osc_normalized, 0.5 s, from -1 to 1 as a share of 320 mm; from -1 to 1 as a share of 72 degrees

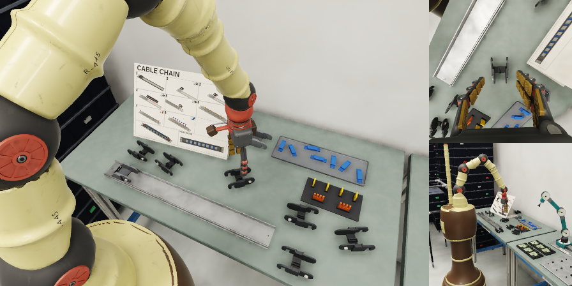R 531 -96 114, 0 1 -100, 78 63 1, 80. Base. Camera 37 -313 824, 56 35 -75, 45 -89 -8

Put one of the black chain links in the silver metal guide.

[-0.001, -0.001, -0.064, 0.000, 0.000, 0.000, -0.22, 0.000, 0.000, 0.000]
